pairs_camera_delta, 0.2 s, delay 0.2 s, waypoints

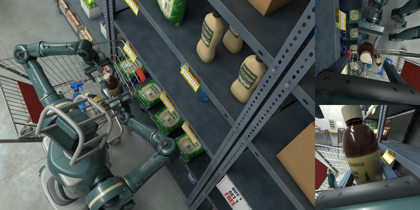R -218 -92 1773, -35 -77 53, 90 -44 -5, 67. L -258 -146 1654, 27 46 84, -89 45 4, 98. Base. Camera 2522, 7 -47 -88

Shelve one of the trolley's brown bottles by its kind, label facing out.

R: position x=+77 y=+0 z=-18 rotation rx=-1.4 ry=+0.4 rz=+8.4 grip=-9 | L: position x=-11 y=-8 z=-5 rotation rx=+3.4 ry=+1.8 rz=+9.7 grip=-25 | base forward=+0 left=+0 turn_left=+0.0
